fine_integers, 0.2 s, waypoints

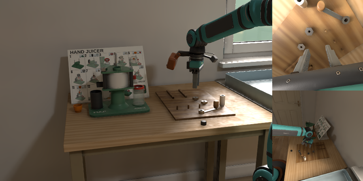R 574 71 115, 0 0 -100, -79 61 0, 42. Camera -672 712 505, 92 -25 -29, -27 -96 -3
57359,7132,11479,-13908,28149,44,4190

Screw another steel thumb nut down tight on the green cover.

56695,2899,7264,-17584,26027,57,4190
